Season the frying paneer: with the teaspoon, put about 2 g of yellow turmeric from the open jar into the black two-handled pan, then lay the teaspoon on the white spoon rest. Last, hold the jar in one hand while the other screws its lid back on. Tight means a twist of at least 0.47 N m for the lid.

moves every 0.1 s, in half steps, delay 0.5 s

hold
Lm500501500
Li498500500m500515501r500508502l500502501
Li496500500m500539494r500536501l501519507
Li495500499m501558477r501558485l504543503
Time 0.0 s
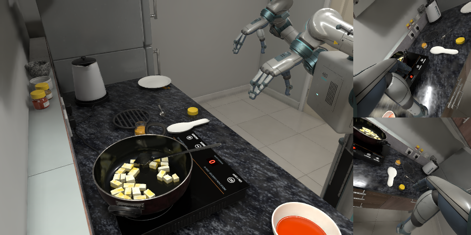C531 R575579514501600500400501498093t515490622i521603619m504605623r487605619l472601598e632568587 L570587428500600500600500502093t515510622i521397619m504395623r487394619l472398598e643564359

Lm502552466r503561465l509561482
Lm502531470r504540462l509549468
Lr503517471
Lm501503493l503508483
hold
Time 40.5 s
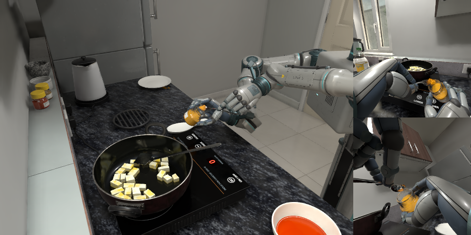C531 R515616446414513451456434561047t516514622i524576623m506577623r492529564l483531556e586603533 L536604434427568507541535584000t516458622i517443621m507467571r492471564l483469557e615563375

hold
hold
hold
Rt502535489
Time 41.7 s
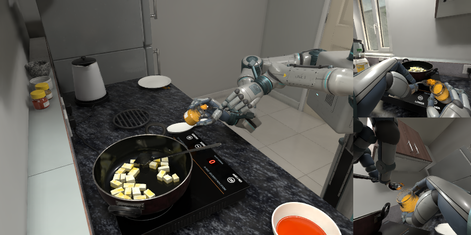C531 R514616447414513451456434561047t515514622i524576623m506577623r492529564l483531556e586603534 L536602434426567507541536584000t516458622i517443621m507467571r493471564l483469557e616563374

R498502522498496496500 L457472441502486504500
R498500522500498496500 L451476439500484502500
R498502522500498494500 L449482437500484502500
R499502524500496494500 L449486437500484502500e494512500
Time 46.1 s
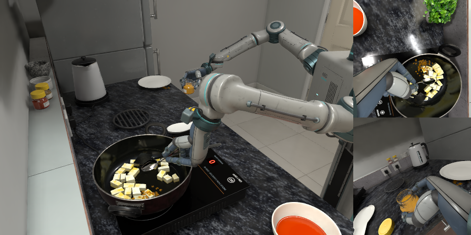C531 R513631544474549417404499529047t515514622i524576623m506577623r492529564l483531556e628576588 L493605375421548539463413531000t516458622i517443621m507467571r493471564l483469557e603583379

L502494500530482501500
L500494502530482501500
L500494502530484501500
L500494500526486501500
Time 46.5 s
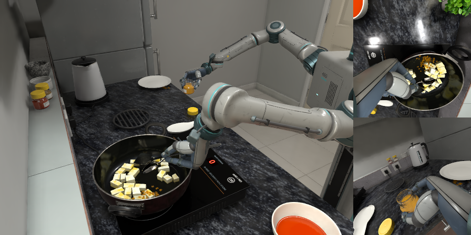C531 R513631544474549417404499529047t515514622i524576623m506577623r492529564l483531556e628576588 L492605375416536540461408501000t516458622i517443621m507467571r493471564l483469557e603586377

L500496500520488502500
L502498502514492502500
L502498500508496502500
hold
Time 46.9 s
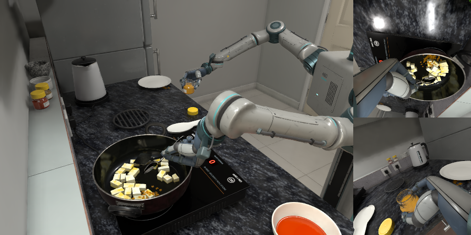C531 R513631544474549417404499529047t515514622i524576623m506577623r492529564l483531556e628576588 L492604375411528536463410479000t516458622i517443621m507467571r492471564l483469557e605588375

hold
L500500500500500500500
hold
hold
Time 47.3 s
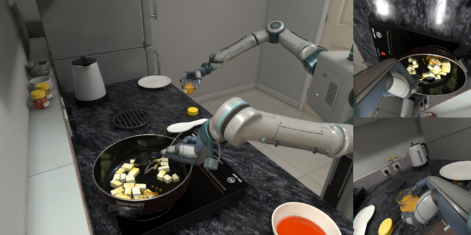C531 R513631544474549417404499529047t515514622i524576623m506577623r492529564l483531556e628576588 L492603375408523532466413463000t516458622i517443621m507467571r492471564l483469557e607591372

hold
hold
hold
hold
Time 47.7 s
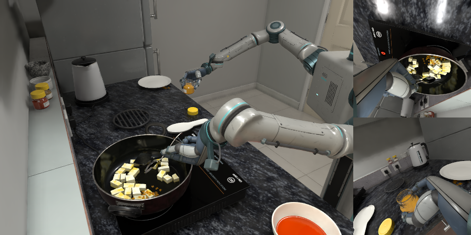C531 R513631544474549417404499529047t515514622i524576623m506577623r492529564l483531556e628576588 L492603375408523532466414463000t516458622i517443621m507467571r492471564l483469557e607591372

hold
hold
hold
hold
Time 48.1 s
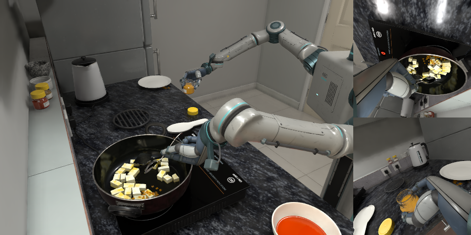C531 R513631544474549417404499529047t515514622i524576623m506577623r492529564l483531556e628576588 L492603375408523532466414463000t516458622i517443621m507467571r492471564l483469557e607591372

hold
hold
hold
hold
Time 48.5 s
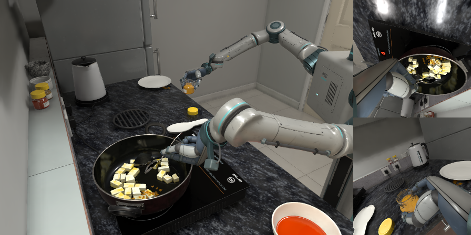C531 R513631544474549417404499529047t515514622i524576623m506577623r492529564l483531556e628576588 L492603375408523532466414463000t516458622i517443621m507467571r492471564l483469557e607591372

hold
hold
hold
hold
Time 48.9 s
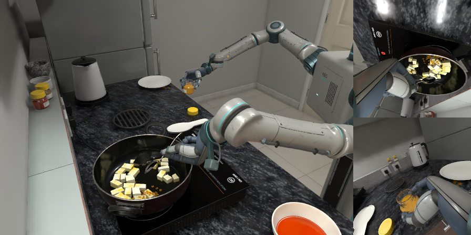C531 R513631544474549417404499529047t515514622i524576623m506577623r492529564l483531556e628576588 L492603375408523532466414463000t516458622i517443621m507467571r493471564l483469557e607591372

hold
hold
hold
hold
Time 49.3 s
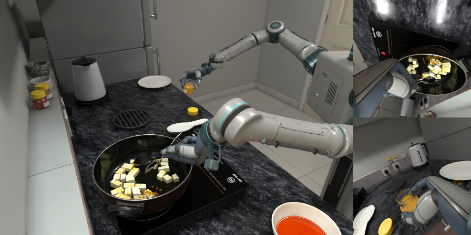C531 R513631544474549417404499529047t515514622i524576623m506577623r492529564l483531556e628576588 L492603375408523532466414463000t516458622i517443621m507467571r492471564l483469557e607591372

hold
hold
hold
Rt504534489
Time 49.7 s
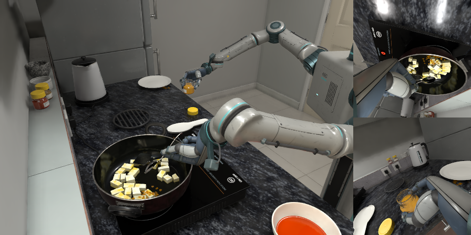C531 R513631544474549417404499529047t515514622i524576623m506577623r492529564l483531556e628576588 L492603375408523532466414463000t516458622i517443621m507467571r492471564l483469557e607591372

hold
hold
hold
hold
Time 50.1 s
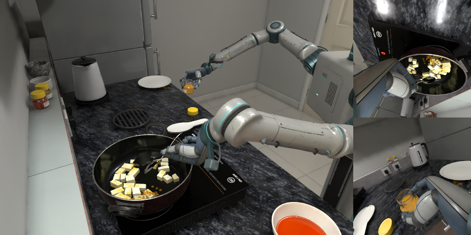C531 R513631544474549417404499529047t515514622i524576623m506577623r492529564l483531556e628576588 L492603375408523532466414463000t516458622i516443621m507467571r493471564l483469557e607591372

hold
hold
hold
hold
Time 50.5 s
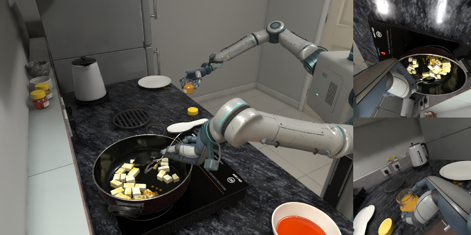C531 R513631544474549417404499529047t516514622i524576623m506577623r492529564l483531556e628576588 L492603375408523532466414463000t516458622i516443621m507467571r493471564l483469557e607591372

hold
hold
hold
hold
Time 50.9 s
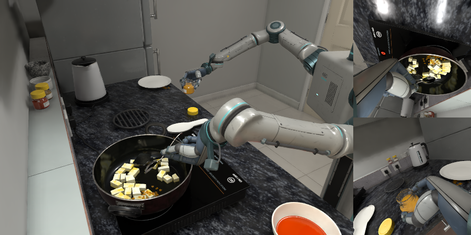C531 R513631544474549417404499529047t516514622i524576623m506577623r492529564l483531556e628576588 L492603375408523532466414463000t516458622i516443621m507467571r492471564l483469557e607591372

hold
hold
hold
hold
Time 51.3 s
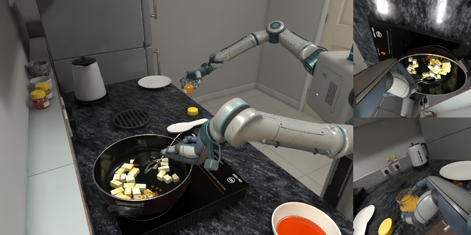C531 R513631544474549417404499529047t516514622i524576623m506577623r492529564l483531556e628576588 L492603375408523532466414463000t516458622i516443621m507467571r493471564l483469557e607591372

hold
hold
hold
hold
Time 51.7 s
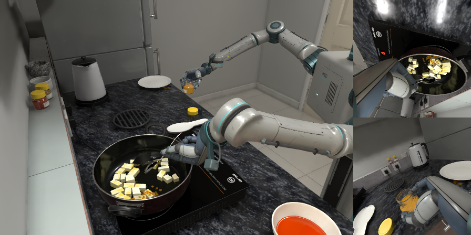C531 R513631544474549417404499529047t516514622i524576623m506577623r492529564l483531556e628576588 L492603375408523532466414463000t516458622i516443621m507467571r493471564l483469557e607591372

hold
hold
hold
hold
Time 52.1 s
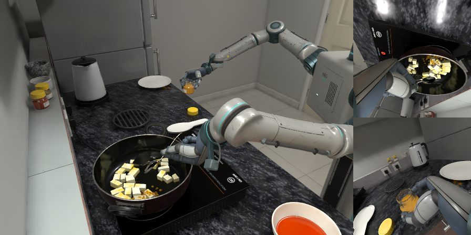C531 R513631544474549417404499529047t516514622i524576623m506577623r492529564l483531556e628576588 L492603375408523532466414463000t516458622i516443621m507467571r493471564l483469557e607591372

hold
hold
Rt502534489
hold
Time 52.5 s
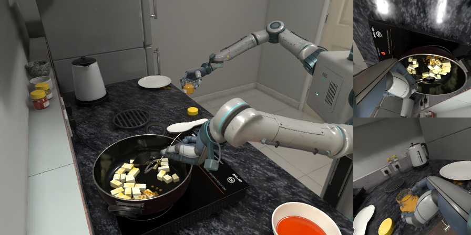C531 R513631544474549417404499529047t516514622i524576623m506577623r492529564l483531556e628576588 L492603375408523532466414463000t516458622i516443621m507467571r492471564l483469557e607591372

hold
hold
hold
hold
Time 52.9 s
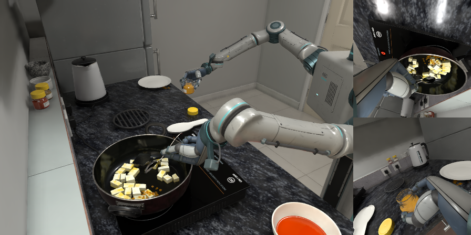C531 R513631544474549417404499529047t516514622i524576623m506577623r492529564l483531556e628576588 L492603375408523532466414463000t516458622i516443621m507467571r492471564l483469557e607591372

hold
hold
hold
hold
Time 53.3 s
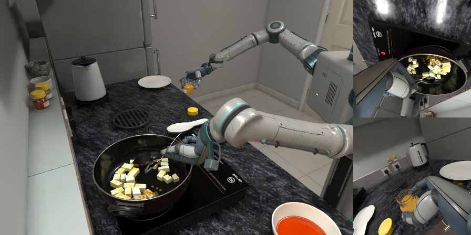C531 R513631544474549417404499529047t515515622i524576623m506577623r492529564l483531556e628576588 L492603375408523532466414463000t516458622i516443621m507467571r492471564l483469557e607591372

hold
hold
hold
hold
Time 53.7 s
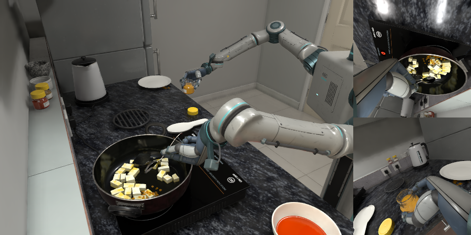C531 R513631544474549417404499529047t515515622i524576623m506577623r492529564l483531556e628576588 L492603375408523532466414463000t516458622i516443621m507467571r492471564l483469557e607591372

hold
hold
hold
hold
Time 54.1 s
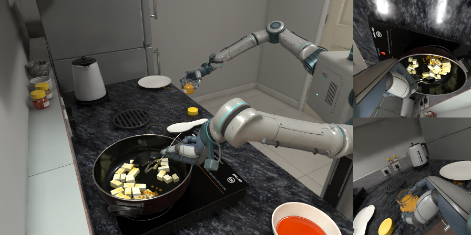C531 R513631544474549417404499529047t515515622i524576623m506577623r492529564l483531556e628576588 L492603375408523532466414463000t516458622i516443621m507467571r492471564l483469557e607591372

hold
hold
Lt501492497i501508498
hold
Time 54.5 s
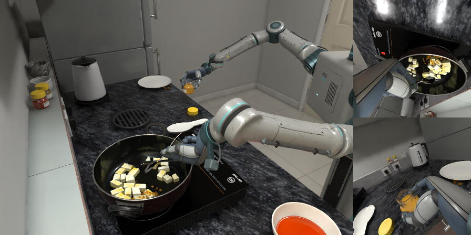C531 R513631544474549417404499529047t515515622i524576623m506577623r492529564l483531556e628576588 L492603375408523532466414463000t516458622i516443621m507467571r492471564l483469557e607591372

hold
hold
hold
hold
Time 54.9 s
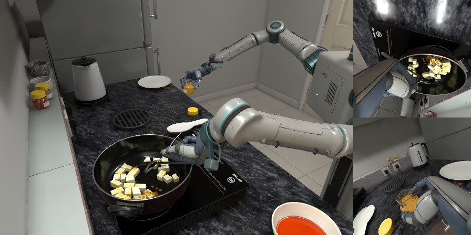C531 R513631544474549417404499529047t515515622i524576623m506577623r492529564l483531556e628576588 L492603375408523532466414463000t516458622i516443621m507467571r493471564l483469557e607591372

hold
hold
hold
hold
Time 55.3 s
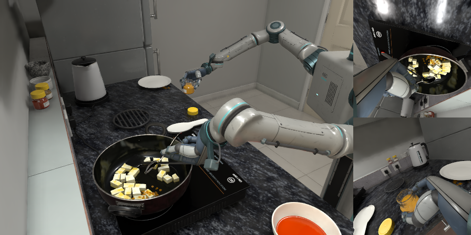C531 R513631544474549417404499529047t515515622i524576623m506577623r492529564l483531556e628576588 L492603375408523532466414463000t517458622i517443621m507467571r493471564l483469557e607591372

hold
hold
hold
hold
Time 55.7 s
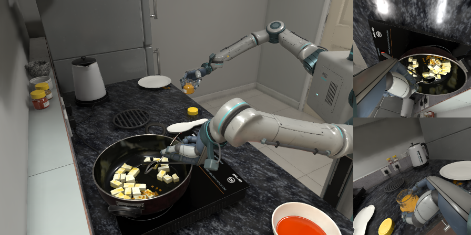C531 R513631544474549417404499529047t515515622i524576623m506577623r492529564l483531556e628576588 L492603375408523532466414463000t517458622i517443621m507467571r492471564l483469557e607591372

hold
hold
hold
L500494502498500498500
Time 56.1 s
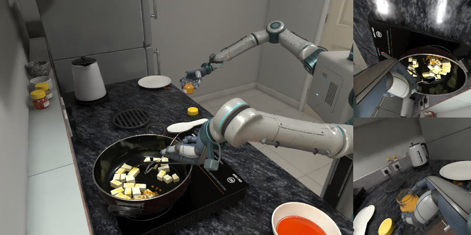C531 R513631544474549417404499529047t515515622i524576623m506577623r492529564l483531556e628576588 L492603375408523532466414463000t517458622i517443621m507467571r492471564l483469557e607591372

L502488504494502498500
L502478508486506498500
L502468512478508496500
L504456522474510495500
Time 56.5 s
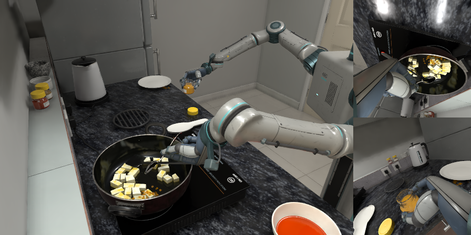C531 R513631544474549417404499529047t515515622i524576623m506577623r492529564l483531556e628576588 L492603375408523532466414463000t517458622i517443621m507467571r492471564l483469557e607591372

L507452532470510493500
L509450546468510493500
L509452562466512493500
L512462580466512493500
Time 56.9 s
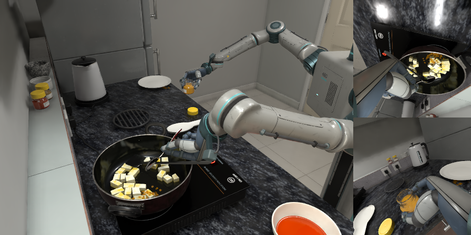C531 R513631544474549417404499529047t515515622i524576623m506577623r492529564l483531556e628576588 L492598377410527533463411473000t517458622i517443621m507467571r492471564l483469557e605587374

L514472592466512493500
L514486594468512493500
L514496598466512493500
L514506600466512493500t500491497e483484538
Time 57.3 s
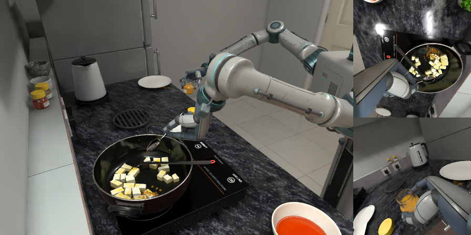C531 R513631544474549417404499529047t515515622i524576623m506577623r492529564l483531556e628576588 L494589386414540533457410498000t517458622i517443621m507467571r492471564l483469557e603578380

L514514598468512493500
L512524598468514493500
L512530596468514493500
L514538594468512493500
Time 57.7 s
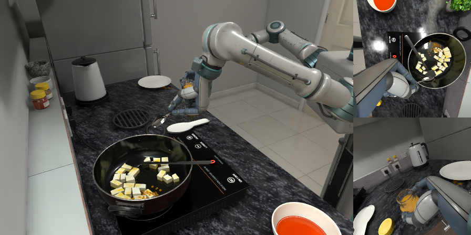C531 R513631544474549417404499529047t515515622i524576623m506577623r492529564l483531556e628576588 L497585403419550529454414521000t517458622i517443621m507467571r493471564l483469557e602573384

L514544594468510493500
L514548590470510493500
L512554588472512493500
L512560584472512495500
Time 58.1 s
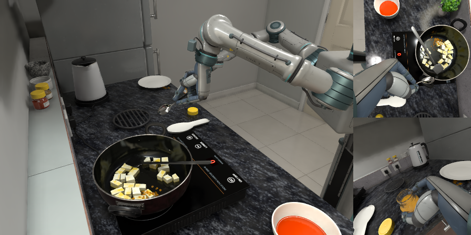C531 R513631544474549417404499529047t515515622i524576623m506577623r492529564l483531556e628576588 L500589425424561523453425546000t516459623i517444621m506467571r492471564l483469557e599570393

L512564582472510495500
L512570580474510495500
L512572578474510495500t500490496
L511574570476508495500
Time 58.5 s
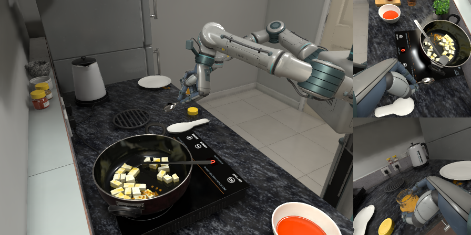C531 R513631544474549417404499529047t515515622i524576623m506577623r492529564l483531556e628576588 L503600444429569513454440566000t516459623i517444621m506467571r492471564l483469557e595568407

R500498500 L511576566478508496500
L509568554482508496500
L507558544486506496500
L505538530490504498500
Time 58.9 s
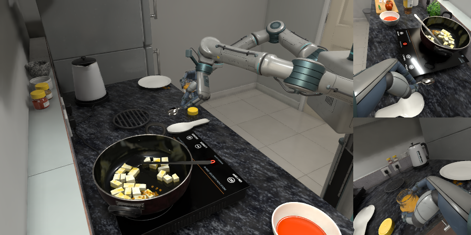C531 R513631544474549417404499529047t515515622i524576623m506577623r492529564l483531556e628576588 L506616463433574503458460581000t516459623i517444621m506467571r492471564l483469557e591573428

L504524520494502500500
L502510508
hold
L498500498500500500500
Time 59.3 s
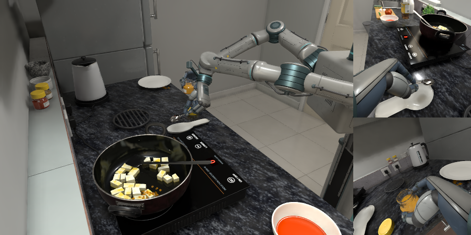C531 R513631545474549417404499529047t515515622i524576623m506577623r492529564l483531556e628576588 L508630474436576496462472588000t516458623i517444621m506467571r492471564l483469557e592581440

hold
hold
L502502500
L500506500
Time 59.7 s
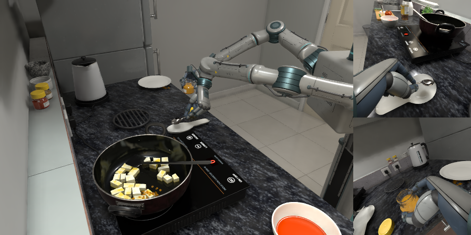C531 R513631545474549417404499529047t515515622i524576623m506577623r492529564l483531556e628576588 L509634478436576494463476589000t516458623i517444621m506467571r492471564l483469557e593586447

L498512500
L498520502
L500526502
L500526502
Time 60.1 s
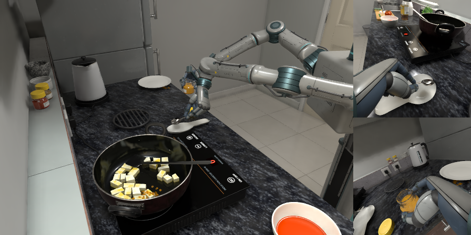C531 R513631545474549417404499529047t515515622i524576623m506577623r492529564l483531556e628576588 L508634478436576494463476589000t516458623i517444621m506467571r492471564l483469557e593586448

L498524502t502490496i501506498
L500522502
L500516500500498500500
L500512498
